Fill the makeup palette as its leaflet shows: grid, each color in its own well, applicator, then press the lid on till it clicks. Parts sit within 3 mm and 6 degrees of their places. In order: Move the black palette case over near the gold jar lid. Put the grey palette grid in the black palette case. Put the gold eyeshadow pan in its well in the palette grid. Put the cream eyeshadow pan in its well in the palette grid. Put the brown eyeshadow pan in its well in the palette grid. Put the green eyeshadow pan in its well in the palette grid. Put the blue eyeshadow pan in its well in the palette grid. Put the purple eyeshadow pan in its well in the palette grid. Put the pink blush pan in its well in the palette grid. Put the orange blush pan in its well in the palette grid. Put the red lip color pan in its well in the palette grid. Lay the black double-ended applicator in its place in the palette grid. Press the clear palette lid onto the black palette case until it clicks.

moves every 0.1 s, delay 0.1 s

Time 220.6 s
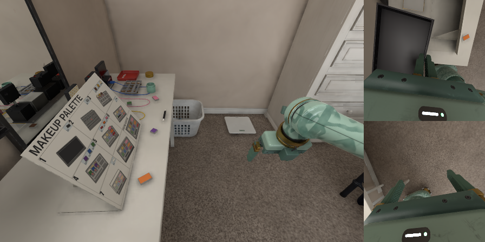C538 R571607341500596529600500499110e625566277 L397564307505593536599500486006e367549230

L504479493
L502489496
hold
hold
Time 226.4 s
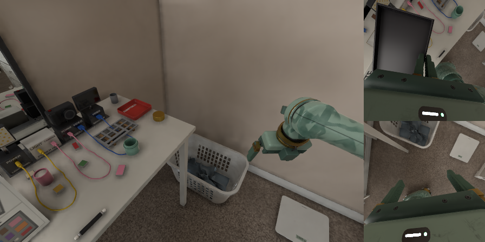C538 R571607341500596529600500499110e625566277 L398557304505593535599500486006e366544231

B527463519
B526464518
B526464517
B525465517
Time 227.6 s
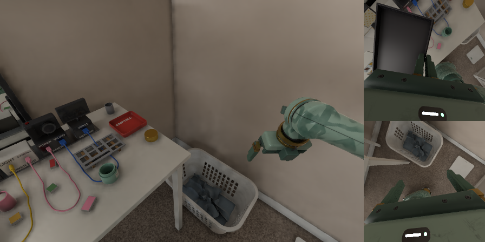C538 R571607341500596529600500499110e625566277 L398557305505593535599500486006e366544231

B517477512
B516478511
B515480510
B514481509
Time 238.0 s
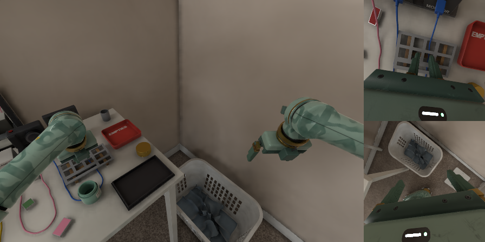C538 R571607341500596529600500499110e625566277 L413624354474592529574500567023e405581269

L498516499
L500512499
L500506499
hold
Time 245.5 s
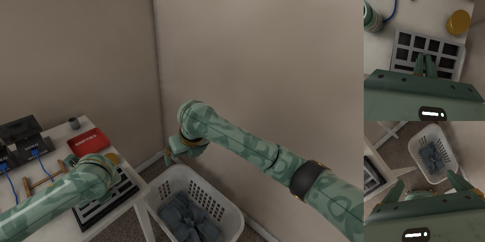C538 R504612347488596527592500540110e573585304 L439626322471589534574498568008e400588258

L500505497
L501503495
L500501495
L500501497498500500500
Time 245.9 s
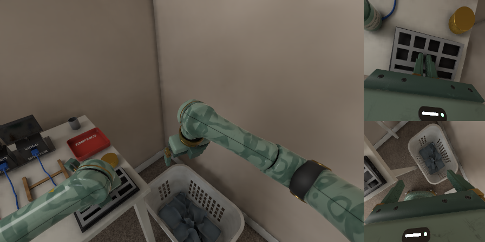C538 R504612347488596527592500540110e573585304 L439628321471589535574497568008e399589257

L500502498497500499500
L500503499496500499500
L500504499495500499500
L500504500
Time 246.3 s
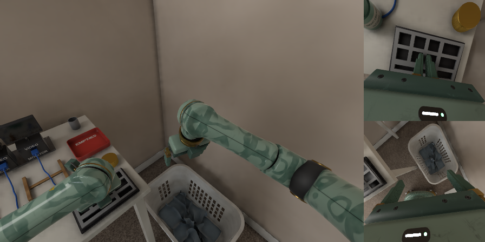C538 R504612347488596527592500540110e573585304 L439630321472591531574500568008e400589257

L500505501499500500514
L500503500499500500510
hold
hold
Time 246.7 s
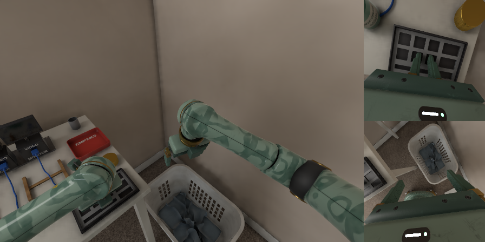C538 R504612347488596527592500540110e573585304 L439632321472592528574502568018e400589257

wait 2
L500499500
L500494500
L500487500
L500481499
L500476499
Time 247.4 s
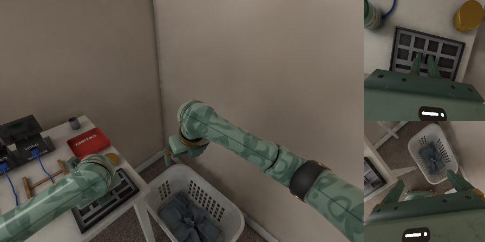C538 R504612347488596527592500540110e573585304 L439629321472592528574502567018e400588258

L500471500
L501469500
L501474500
L500483500
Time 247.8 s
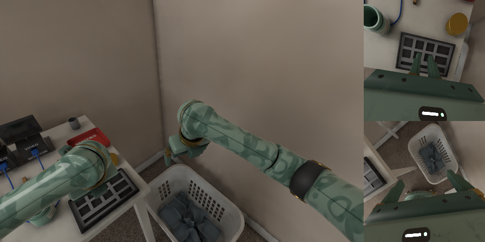C538 R504612347488596527592500540110e573585304 L439617321472592528574501567018e398582262

L500491500500500500500
hold
hold
hold
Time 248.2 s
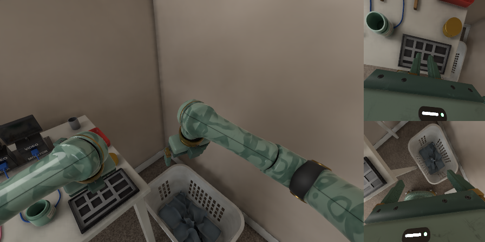C538 R504612347488596527592500540110e573585304 L439613321472592528574502567018e397579264

hold
hold
hold
L501500500
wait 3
L490494495500496500520
L479490491500491500500e481479496
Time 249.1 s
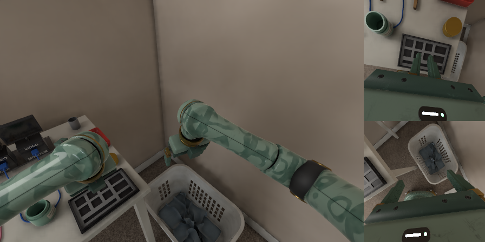C538 R504612347488596527592500540110e573585304 L439613321472592528574502567018e397579264

L465487489500485499500
L453486488500480499500
L445490490500478499500
L442494493499477499500
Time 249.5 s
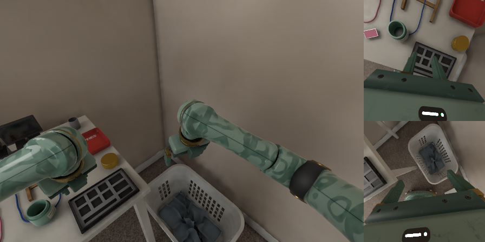C538 R504612347488596527592500540110e573585304 L425608317468592522558501581038e387570260

L441497495499477499500
L440499495500477499500e485495479
L442500491500477499500e486496479
L443499485500477499500e486493478
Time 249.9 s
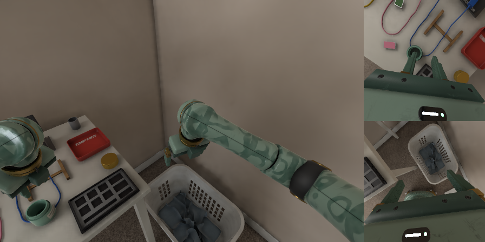C538 R504612347488596527592500540110e573585304 L400607315464593510528501596038e379565251

L446499477500477500500
L448499469501476500500
L453499464501477500500
L456500460501477499500
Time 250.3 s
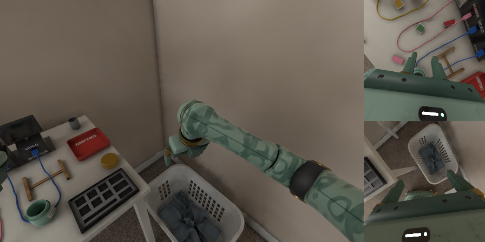C538 R504612347488596527592500540110e573585304 L376607306464593497493500600038e372561240

L458503459500477499500
L457507459500477499500
L459517464500477499500
L462527469500479500500
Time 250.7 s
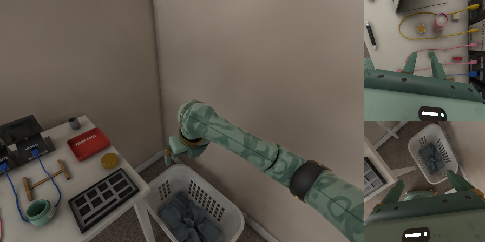C538 R504612347488596527592500540110e573585304 L357609290469594486460500591038e367556225

L468535477500482500500
L474536484501485500500
L482530490501490500500
L489520494501494500500
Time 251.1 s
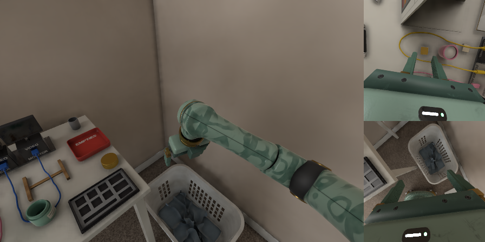C538 R504612347488596527592500540110e573585304 L343622280475594478435500576038e367558221

L495510498
hold
L501500500500500501500
hold
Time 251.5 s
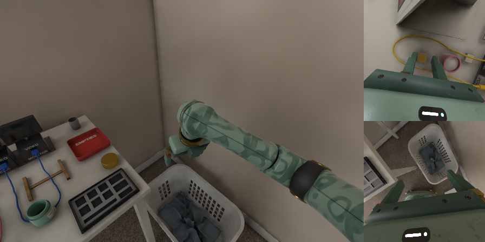C538 R504612347488596527592500540110e573585304 L339628278476594477431500573038e367560221

hold
L500499500
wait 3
L501500499500499500500
L502502498500498500500
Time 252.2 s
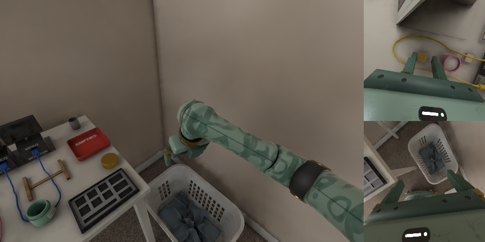C538 R504612347488596527592500540110e573585304 L339628278475594477431499572038e367560221

L502503498500497499500
L502503498500497499500
L501503499500498500500
L501505499
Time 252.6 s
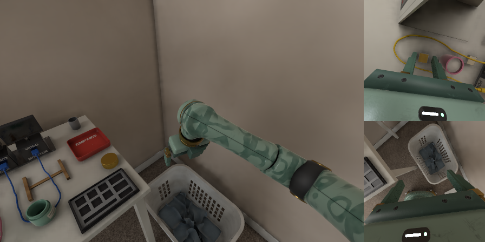C538 R504612347488596527592500540110e573585304 L340629277477594476428500570038e367560221

L500505499
L500505500
L500505500
L501505499
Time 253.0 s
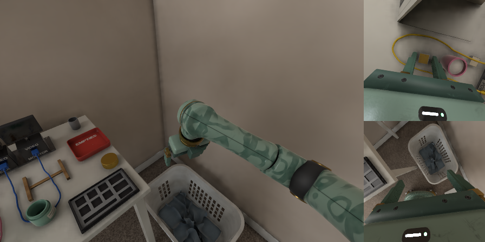C538 R504612347488596527592500540110e573585304 L340632278477594476428500569038e368561222

L501505499
L500505500
L500505500
L500500500
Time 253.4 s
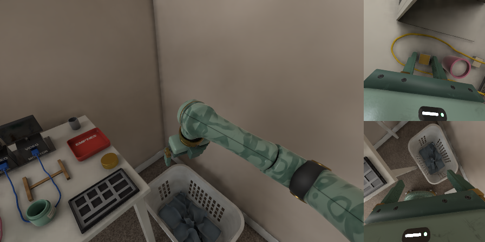C538 R504612347488595527592500540110e573585304 L340634278477594476428500569038e368562222

hold
hold
hold
hold
hold
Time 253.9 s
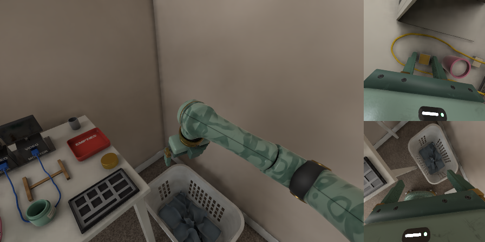C538 R504612347488596527592500540110e573585304 L340634277477594476428500569038e368562222

L500497500
L499494500
L499495500500499501500
L500498499
hold
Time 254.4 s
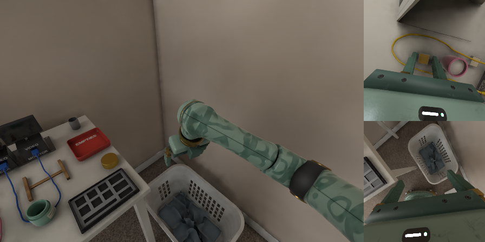C538 R504612347488596527592500540110e573585304 L340632278477594476428500569038e368562222

hold
L500499500500500500462
hold
hold
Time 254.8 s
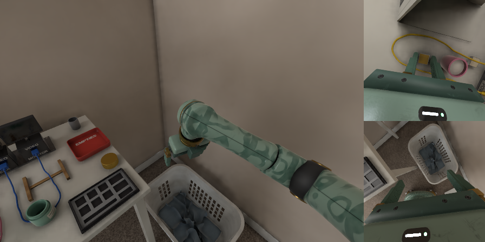C538 R504612347488596527592500540110e573585304 L340632277477594476427500569025e368562222

L500500499
L500498499
L500491499
L500481500
L501466500
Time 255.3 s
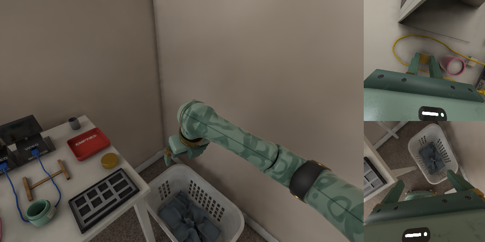C538 R504612347488596527592500540110e573585304 L340630277477594476427500569025e368561222

L501458500
L500470499
hold
L500499500
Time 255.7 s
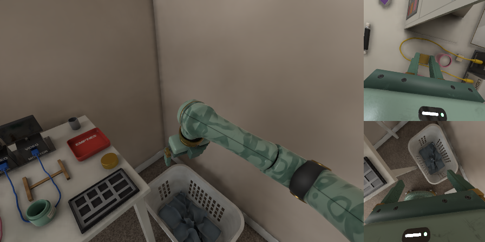C538 R504612347488596527592500540110e573585304 L340617277476594476428499569025e366556220

hold
L502498500500501500500
L509492504500505499500
L517486510500510498500
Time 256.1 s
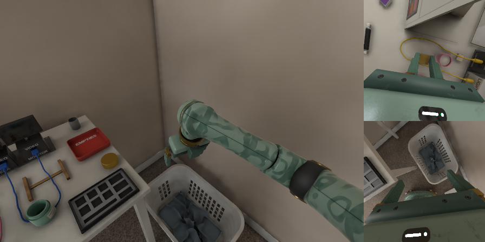C538 R504612347488596527592500540110e573585304 L341616278476594476429500570025e366556220

L529481519499517498500
L538480528499523497500
L543485536499525496500
L544492541498526496500
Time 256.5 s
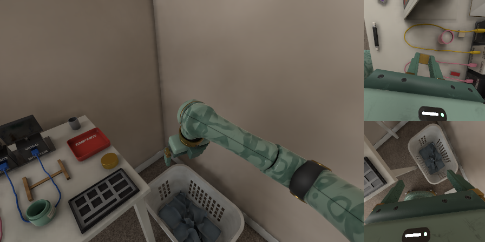C538 R504612347488596527592500540110e573585304 L354608287474595482451503587025e366556223

L544497544498527497500
L545499543498526497500
L548499539499526497500
L552499533499527497500
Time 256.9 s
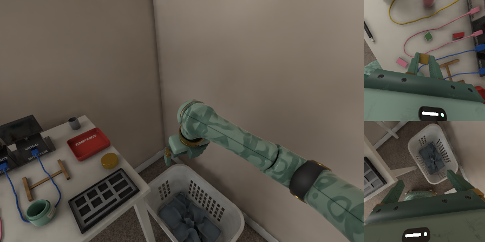C538 R504612347488596527592500540110e573585304 L374607305473596489488508599025e371560238

L556500525498527497500
L558500518497527498500
L560501512497527498500
L561504508497526498500
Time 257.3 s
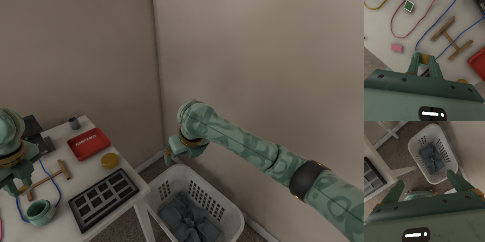C538 R504612347488596527592500540110e573585304 L398607315473596497529511595025e378564251

L558512508497525498500e524517523
L554521510496525498500e527521522
L545530511497522499500e527522518
L536534512498517499500
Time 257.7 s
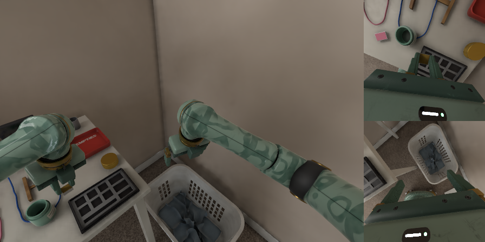C538 R504612347488596527592500540110e573585304 L422614319475597501562515577025e388569261

L525529509499512499500
L515520505500508500500
L506510502
hold
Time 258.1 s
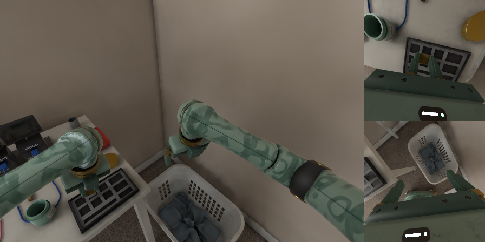C538 R504612347488596527592500540110e573585304 L432625322476597503574516566025e398578265

L499500500
hold
hold
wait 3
L496504503
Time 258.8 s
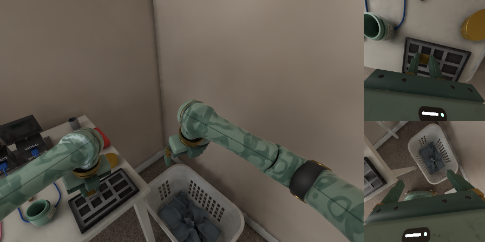C538 R504612347488596527592500540110e573585304 L432625322476597504574516566025e398579265

L492509506500501500500
L494510505
L498507502
L500504501
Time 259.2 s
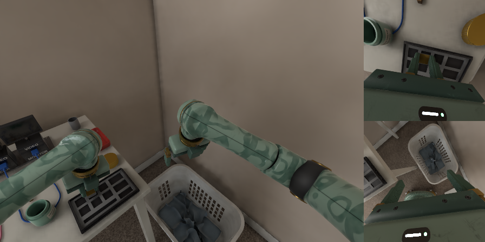C538 R504612347488596527592500540110e573585304 L429628324476597504574516565025e399581264

L500501502
L500500503
L500499503
L500499502
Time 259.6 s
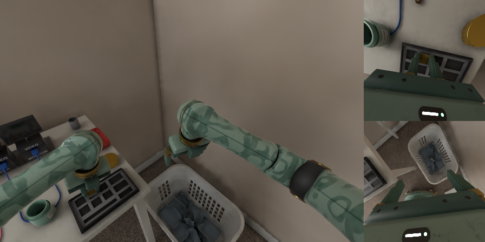C538 R504612347488596527592500540110e573585304 L429630325476597504574516565025e400581264

L500500501501500500500
L500501500504500502500
L501501499506500503500
L501500499504500502500
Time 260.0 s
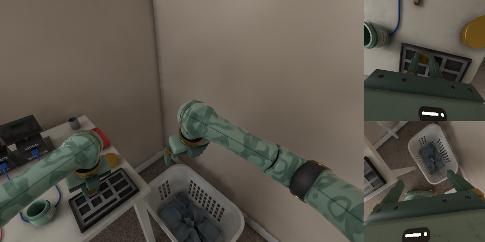C538 R504612347488596527592500540110e573585304 L429630326475597506574515566025e400582264

L501499499502500501515
L500500499500500500504
L500499499500500500500
L500495499
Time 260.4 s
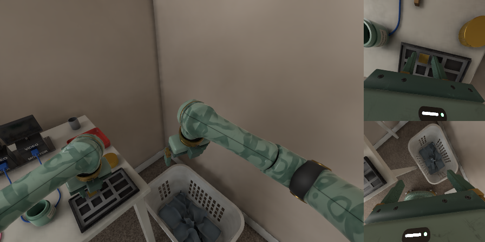C538 R504612347488596527592500540110e573585304 L430630325473596510574514566029e399582263

L500490500
L500481500
L500472500
L500467499
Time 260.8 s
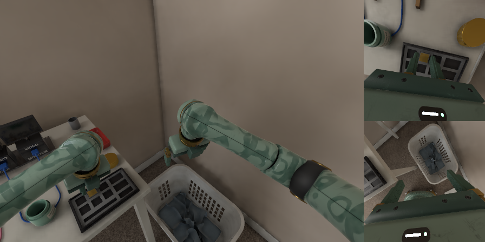C538 R504612347488596527592500540110e573585304 L430626325473596510574513566029e398580264

L500468499
L500480500
hold
hold
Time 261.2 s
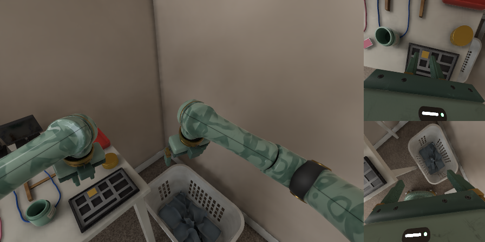C538 R504612347488596527592500540110e573585304 L429614325473596510574513566029e396572267

hold
B500501500
B503509500
B508524499
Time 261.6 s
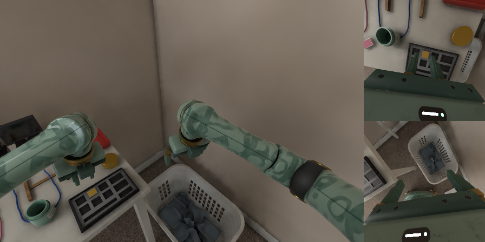C538 R504612347488596527592500540110e573585304 L429614325473596510574514566029e396572267

B512536499
B514540499
B512536499
B508523499
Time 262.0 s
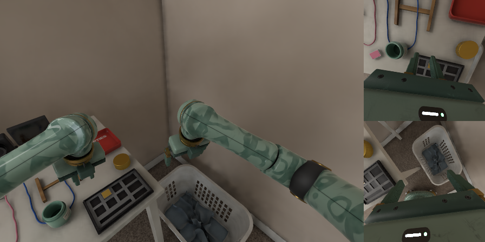C538 R505612347488596527592500540110e574585304 L430614326473596510574513566029e396572267

hold
hold
hold
hold
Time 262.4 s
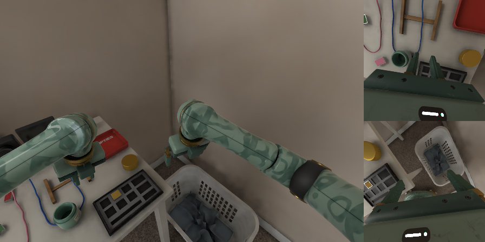C538 R504612347488596527592500540110e573585304 L429614325473596510574514566029e395572267

hold
hold
hold
hold
